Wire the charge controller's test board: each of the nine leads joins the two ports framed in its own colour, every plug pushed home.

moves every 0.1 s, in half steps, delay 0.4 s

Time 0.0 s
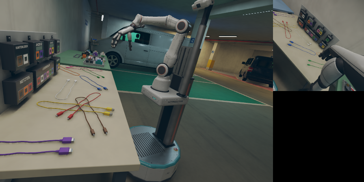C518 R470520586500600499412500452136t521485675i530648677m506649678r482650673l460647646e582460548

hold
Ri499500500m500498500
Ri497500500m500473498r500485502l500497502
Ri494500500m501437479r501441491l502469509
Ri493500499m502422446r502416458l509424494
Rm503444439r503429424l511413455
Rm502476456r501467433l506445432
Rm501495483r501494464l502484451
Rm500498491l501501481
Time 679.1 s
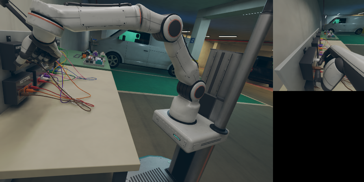C518 R392545396440580507495487599011t523543654i525589657m509562597r486560585l469557577e527485406

R520468499l501500501
R528468502
R537470505t500497500i499502500m500500501
R548470510t500491499i499508499
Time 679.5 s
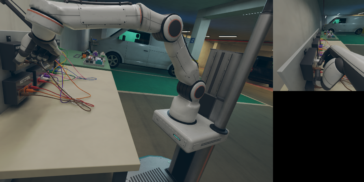C518 R392542395440580507495487599008t524546655i525588657m509562604r486557592l470556584e527484406

R557470515t499486500i498513500
R559474517t499488501i499511501
R559480517t499493502
R557488515
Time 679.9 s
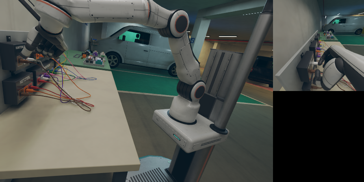C518 R400535396440580507495487599012t524543655i524591657m509562605r486557594l470556584e535477409

R557494515
R556502514
R551510513
R546522513
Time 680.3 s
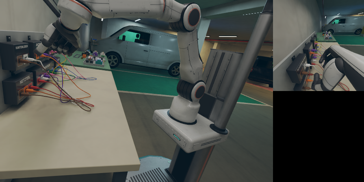C518 R413531399440579507495487599029t523532656i523602658m509562605r486557594l470556584e546469414

R543532513
R537542510
R531552508
R524564506
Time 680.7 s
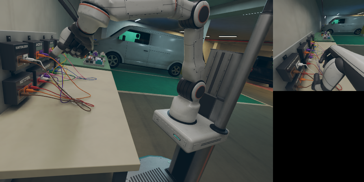C518 R423532402440579507495487599029t523531656i523602658m509562605r486557594l470556584e553466417

R517574505
R510570504
R503558503
R500554503
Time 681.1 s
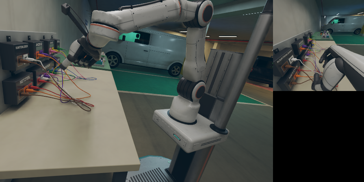C518 R431543403440579507495487599029t523531656i523602658m509562605r486557594l470556584e557464419

R499550501
R501530501
hold
hold
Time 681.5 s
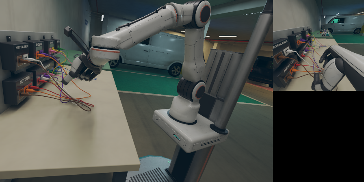C518 R432559404440580508495487599029t523531656i523602658m509562605r486557594l470556584e552466416

hold
hold
hold
hold
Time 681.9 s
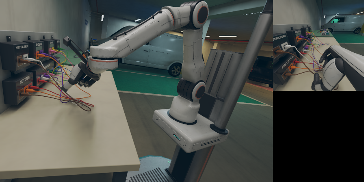C518 R432563404440580508495487599029t523531656i523602658m509562605r486557594l470556584e551467415

hold
hold
hold
hold
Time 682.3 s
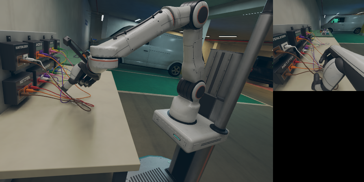C518 R432563404440580508495487599029t523531656i523602658m509562605r486557594l470556584e551467415

hold
hold
hold
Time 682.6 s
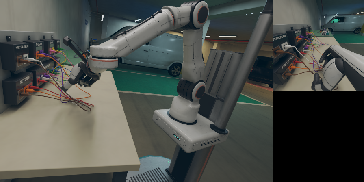C518 R432563404440580508495487599029t523531656i523602658m509562605r486557594l470556584e551467415

hold
hold
hold
hold
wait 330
done
